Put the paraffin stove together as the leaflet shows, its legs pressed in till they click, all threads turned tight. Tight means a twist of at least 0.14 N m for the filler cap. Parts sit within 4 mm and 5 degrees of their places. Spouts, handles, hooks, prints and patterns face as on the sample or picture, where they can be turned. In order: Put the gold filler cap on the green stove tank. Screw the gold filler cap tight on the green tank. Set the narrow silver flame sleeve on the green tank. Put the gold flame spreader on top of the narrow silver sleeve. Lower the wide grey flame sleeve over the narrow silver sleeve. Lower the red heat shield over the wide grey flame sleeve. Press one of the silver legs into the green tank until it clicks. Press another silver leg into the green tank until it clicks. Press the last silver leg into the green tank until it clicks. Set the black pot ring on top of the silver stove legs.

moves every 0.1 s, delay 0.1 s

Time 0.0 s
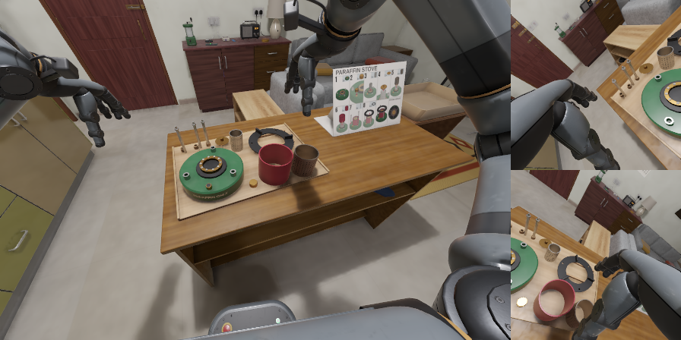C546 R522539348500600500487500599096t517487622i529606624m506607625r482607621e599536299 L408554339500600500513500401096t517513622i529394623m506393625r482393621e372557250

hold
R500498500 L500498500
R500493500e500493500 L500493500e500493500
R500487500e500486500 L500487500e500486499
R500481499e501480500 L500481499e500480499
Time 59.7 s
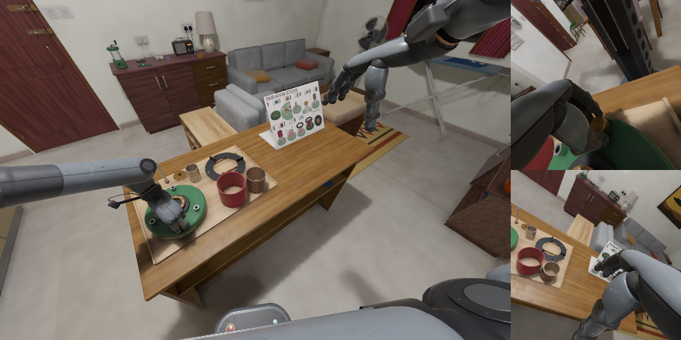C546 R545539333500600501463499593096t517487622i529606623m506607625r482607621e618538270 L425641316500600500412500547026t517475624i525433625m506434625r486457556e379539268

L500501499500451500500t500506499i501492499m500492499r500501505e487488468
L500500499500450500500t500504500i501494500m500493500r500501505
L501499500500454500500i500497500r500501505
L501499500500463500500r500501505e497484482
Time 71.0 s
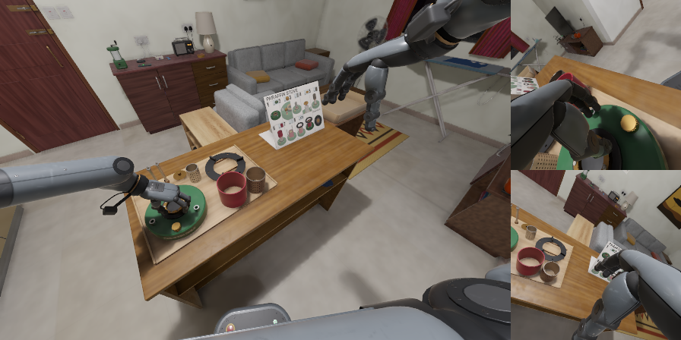C546 R545539333500600501463499593096t517487622i529606623m506607625r482607621e618539271 L424630329500600500404500473055t517489624i527416625m506417624r487460563e374532256

L498491550500475500500r500500503
L498493549500475500500
L498495548500474501500t500502500
L498497549501474501500e523487531
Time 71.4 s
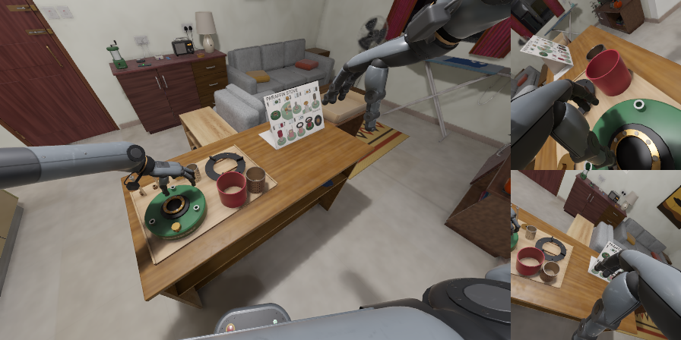C546 R545539333500600501463499593096t517487622i529606623m506607625r482607621e618539271 L423626351500600499421499438081t516502624i528404625m506404624r487460566e379530266

L498499550501475500500e530485535
L498501550500474500500e538485538
L498503548500475501500
L497506543501478501500
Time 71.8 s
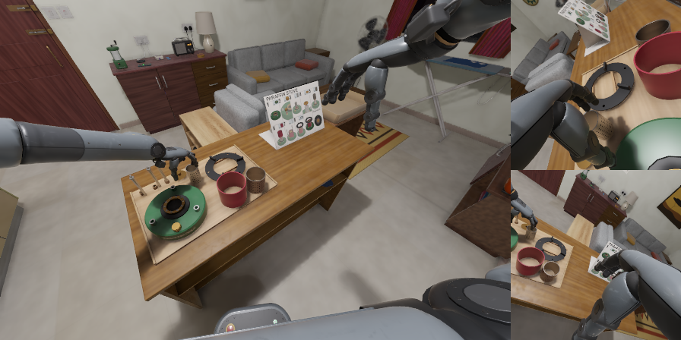C546 R545539333500600501463499593096t517487622i529606623m506607625r482607621e618539270 L423626372500600498451499413082t516503624i528404625m506404624r487460566e392525281

L497509535501482501500
L498512522501489501500
L498513510501495501500
L498510503501498501500
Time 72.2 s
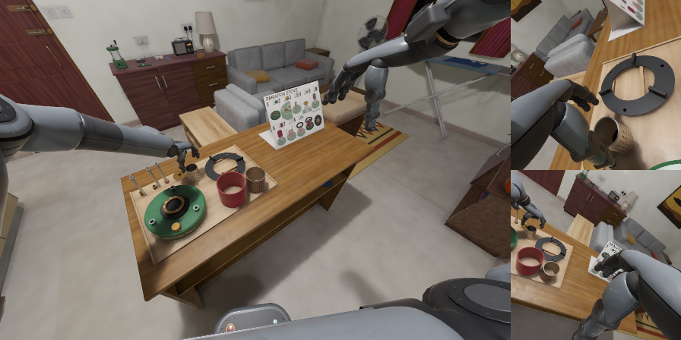C546 R545539333500600501463499593096t517487622i529606623m506607625r482607621e618539270 L422630385500600499471499404082t516503624i528404625m506404624r487460566e407525293

hold
hold
L500500499
hold
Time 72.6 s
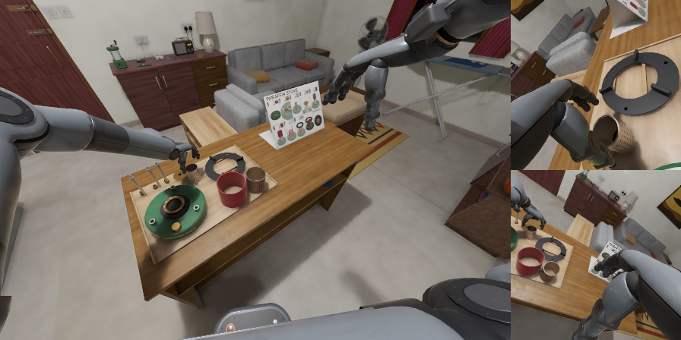C546 R545539333500600501463499593096t517487622i529606623m506607625r482607621e618539271 L422631386499600500473499404082t516503624i528404625m506404624r487460566e410526295

hold
L500506499t500495500i500504500m500505500
L501511498500499500500
L501515499i500504500m500505500
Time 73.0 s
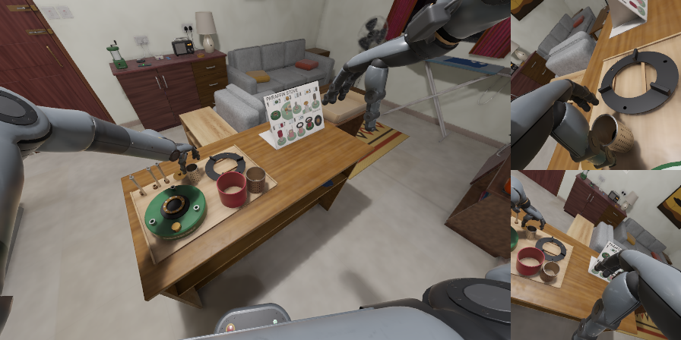C546 R545539333500600501463499593096t517487622i529606623m506607625r482607621e618539271 L422633385499600499473499404078t517500624i528406625m506406624r487460566e411526295

L500515501t500496500i500504500m500505500
L500514500t500496500i500504500m500505500
L499509500t500496500i500504500m500505500
L499504500t500496500i500504500m500505500
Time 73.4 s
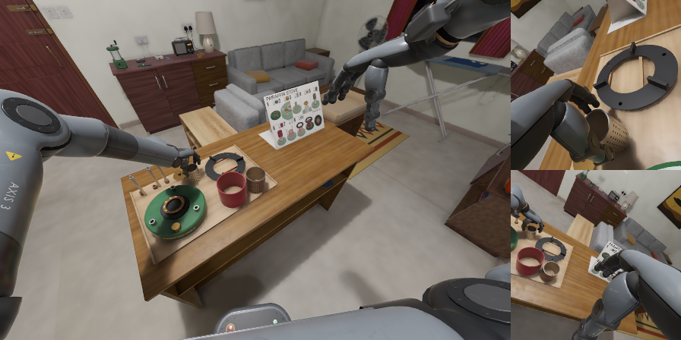C546 R545539333500600501463499593096t517487622i529606623m506607625r482607621e618539270 L422639385499600499473499404067t517495624i527411625m506413624r487460566e413530297

Lt500496500i500504500m500505500
L501500499t500496500i500504500m500505500
Lt500496500i500504500m500505500
L500500500t500496500i500504500m500505500
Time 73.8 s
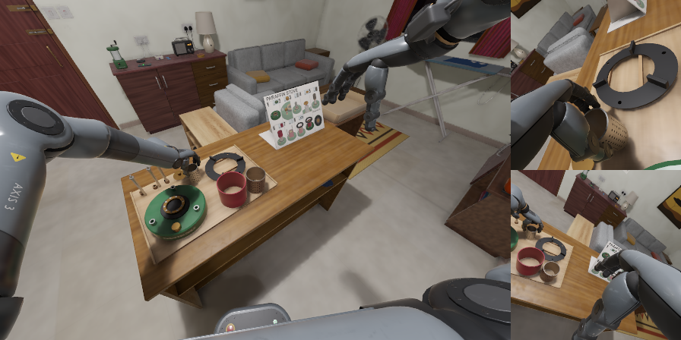C546 R545539333500600501463499593096t517487622i529606623m506607625r482607621e618539271 L422640385499600500473499404058t517491624i527415625m506418624r487460566e413531297

Lt500496500i500505500m500505500
Lt500501500i500505500m500501500
Li500505500m500499500
Li500505500m500499500
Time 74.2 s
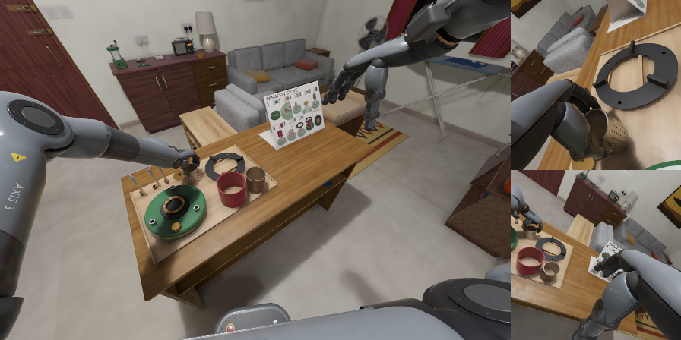C546 R545539333500600501463499593096t517487622i529606623m506607625r482607621e618539270 L422640385499600500473499404052t517490624i526421625m506421625r487460566e413531297

Li500505500
Lt500496500i500501500m500502500
Lt501488499i500503499m500505499r500500498
Lt501482499i500505499m500508499r500500497
Lt501483498i499508498m500507498
L500498500t501483498i499510499m500509498r500500497
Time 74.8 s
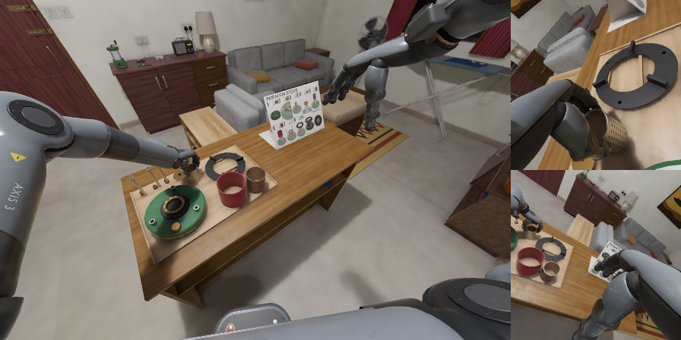C546 R545539333500600501463499593096t517487622i529606623m506607625r482607621e618539270 L422640385499600500473499404049t517488624i526423625m506422624r487460565e413531297

L500491499r500500497
L500482498
L499472492500502500500r500500497
L498464483500505500500
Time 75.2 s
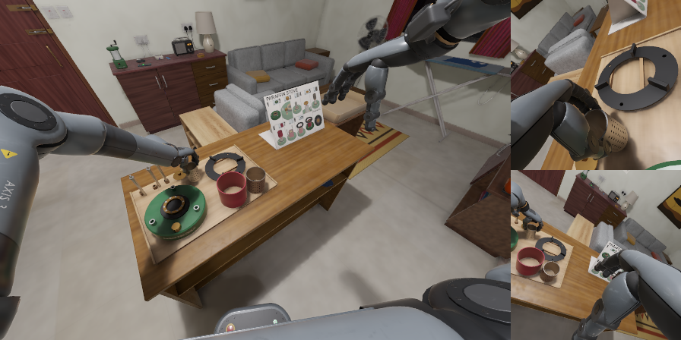C546 R545539333500600500463499593096t517487622i529606623m506607625r482607621e618539270 L422636385499600500473500404048t517488624i526424625m506422624r487460561e413527296

L497463471500508500500
L496468461500510500500r500499498
L495476454499512499500e463479460
L495483450499513499500e458490456
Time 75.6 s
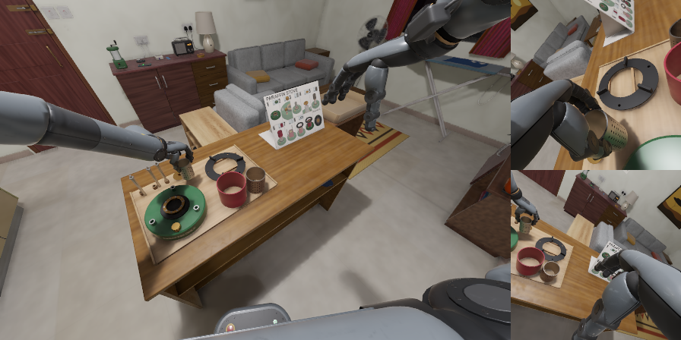C546 R545539333500600500463499593096t517487622i529606623m506607625r482607621e618539270 L420621374499600500463500407048t517488624i526424625m506422624r487459559e403513285

L496489448499514500500r500499498e457500452
L496495448499514500500e456512448
L496499451499513500500e460521450
L496503458499511500500e468524456
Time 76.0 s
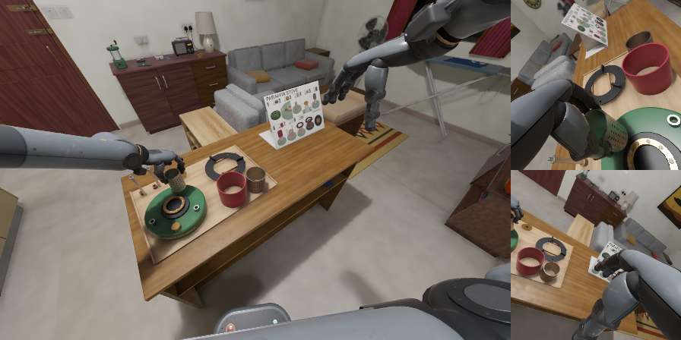C546 R545539333500600500463499593096t517487622i529606623m506607625r482607621e618539270 L419616352499600500445500416048t517488624i526424625m506422624r487458557e386512265

L497507471500508500500e481519472
L497509483500505500500e490513485
L499506493e496507495
Le499503499
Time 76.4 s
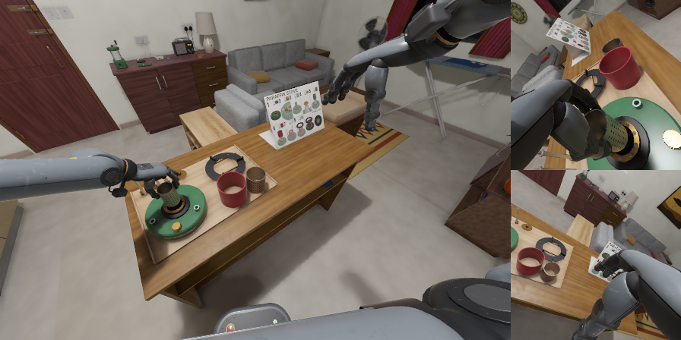C546 R545539333500600501463499593096t517487622i529606623m506607625r482607621e618539271 L417618338499600501435500424048t517488624i526424625m506422624r487458556e377520252

L501500500499500499500
hold
hold
hold
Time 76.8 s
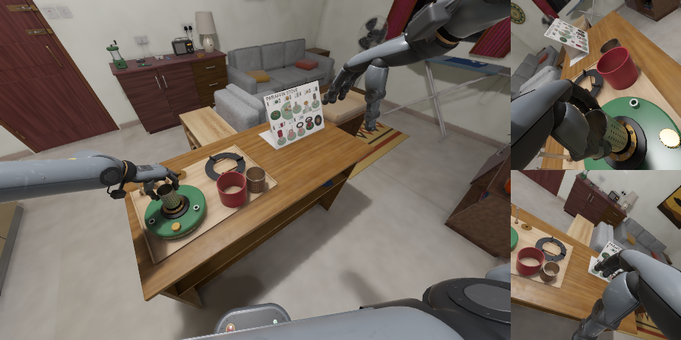C546 R545539333500600501463499593096t517487622i529606623m506607625r482607621e618538270 L417619338500600499435499424048t517488624i526424625m506422624r487458556e376520251

L499501500
L498503500
L499505500e498505500
L500505500e498506500
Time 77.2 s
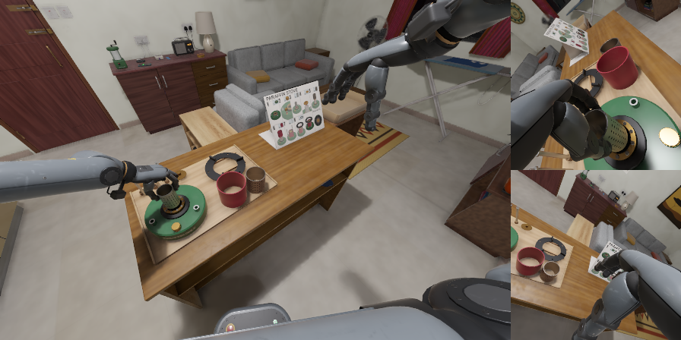C546 R545539333500600501463499593096t517487622i529606623m506607625r482607621e618538270 L417619338500600499435499424048t517488624i526424625m506422624r487458556e376521251

L500505500e499504501
L500505500
L500506500
L500506500
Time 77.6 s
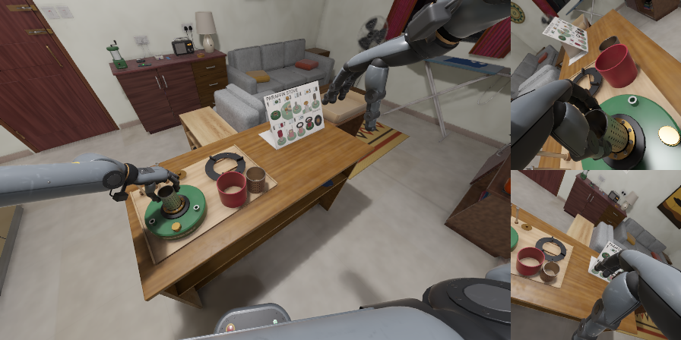C546 R545539333500600501463499593096t517487622i529606623m506607625r482607621e618538270 L417622338500600499435499424048t517488624i526424625m506422624r487458556e376523252

L500506500
L500505500
L500505500
L500505500
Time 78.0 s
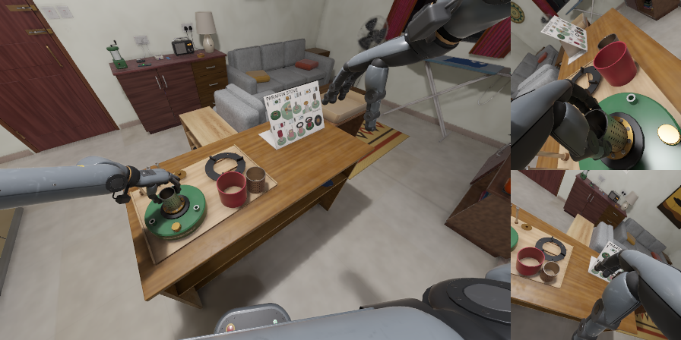C546 R545539333500600501463499593096t517487622i529606623m506607625r482607621e618538270 L417624338500600499435499424048t517488624i526424625m506422624r487458556e376523253

L500503500
L500500500
hold
hold
hold
